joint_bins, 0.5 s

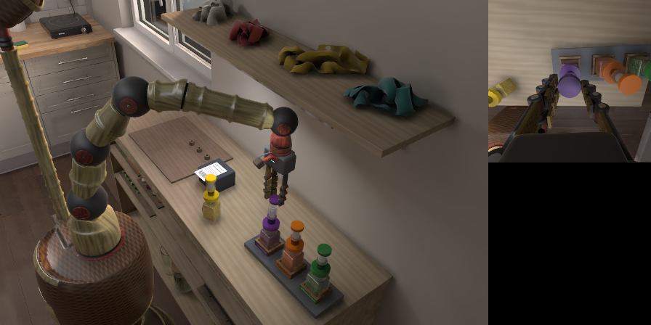R joints 39 14 17 73 0 76 -38, 515 -385 253, 0 0 -100, -1 -100 0, 39. Torso joints 126. Base. Camera -174 -1080 1112, 50 63 -60, 79 -61 2

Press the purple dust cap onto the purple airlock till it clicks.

130 124 130 133 128 125 126 54 128 128 128 128
